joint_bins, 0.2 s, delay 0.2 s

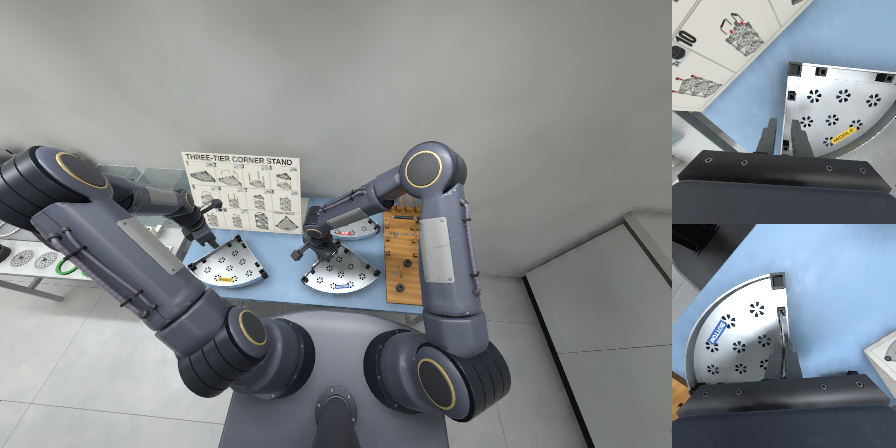R joints -22 66 22 99 -57 46 -61, 373 84 63, 0 0 -100, 58 81 0, 3. L joints 37 35 -3 98 -23 37 -66, 391 474 81, 0 0 -100, -71 -71 0, 20. Torso joints 523. Base. Camera 43 8 784, 55 4 -84, 8 -100 0

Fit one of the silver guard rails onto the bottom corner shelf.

128 128 128 128 128 128 128 75 128 128 128 128 128 128 128 47 128 128 128 128
